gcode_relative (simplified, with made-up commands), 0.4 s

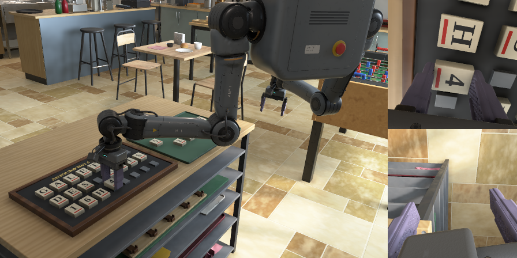R 509 -265 58, 7 0 -100, -67 -74 -5, 94. L 82 601 48, 0 0 -100, 82 58 0, 45. Base. Camera -928 718 688, 85 -33 -41, -34 -94 5

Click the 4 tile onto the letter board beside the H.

T2 G91 G1 X-0.5 Y-3.3 Z-18.0 A-0.4 B-0.2 C0.5 S35.7
